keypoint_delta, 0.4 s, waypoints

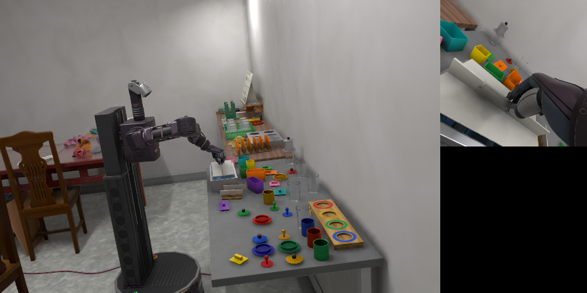R -69 633 2056, 16 99 -4, 99 -16 -2, 0, tips 13 32 104, 22 42 105, 5 44 105, -8 36 47, -18 35 43. Base. Camera 752, -3 25 97, 99 11 0

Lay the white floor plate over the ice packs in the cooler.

R498526501500500500500500500t503517493i496492497m499493496r500499500l500500500 B500500500
